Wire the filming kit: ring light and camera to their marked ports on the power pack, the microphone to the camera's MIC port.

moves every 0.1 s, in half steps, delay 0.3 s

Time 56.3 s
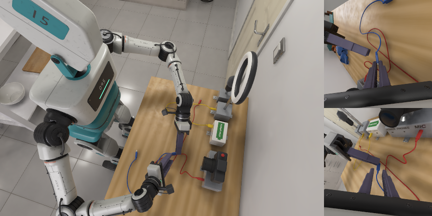C563 R507721298539562568511571430027e409701243 L516725304490569429489571570007e504678425

R514524525
R513518520500500500500
R507510513500498500473
R503504503
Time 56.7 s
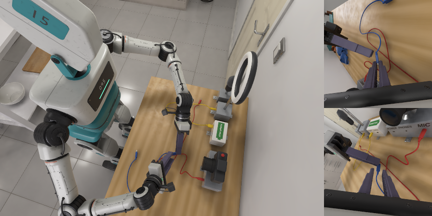C563 R508723300539561569512571431027e410703244 L516725304490569429489570570007e504678425

hold
hold
hold
hold
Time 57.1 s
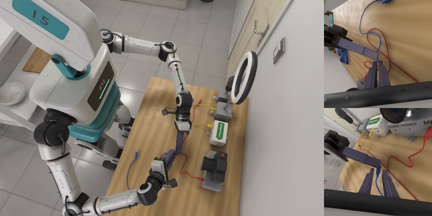C563 R510726303539561569513571431027e412704246 L516725304490569429489570570007e504678425

L500500500500500500512
hold
hold
hold
L500500502
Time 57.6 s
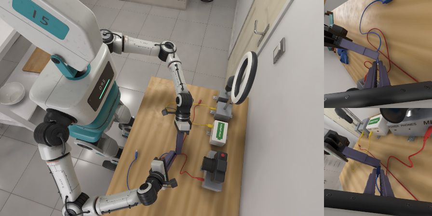C563 R510726303539561569513571431012e412704246 L516725304490569429489571570007e504678425

L502494508
L504484518
R500500502 L509472531500498500500
R502500501498502500500 L512466540502494501509e503474538
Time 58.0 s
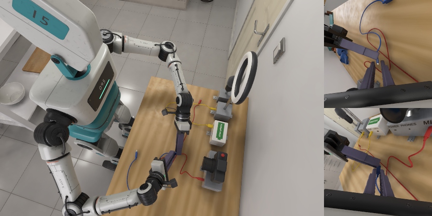C563 R510726303539561569513571431012e412704246 L517725304490569429489571570019e504678425

R506502501494504499500 L512468551505484503500e502466545
R515504501485508497500 L511472555510472506500
R529504501472516496500 L509478555512460507500
R542504502462522497500 L509486555513454511500
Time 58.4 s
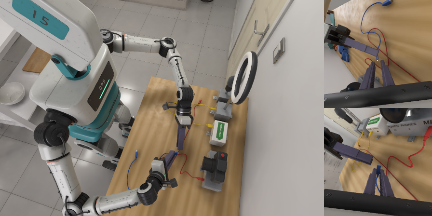C563 R510726304539561569512570430012e412704246 L518720310492570429487570570019e505674431

R550508502454526499500 L509490555513450513500
R556508501451530500500 L509492553512448516500
R558506501447530502500 L507492554511446518500
R558506501448530506500 L507492554511446518500
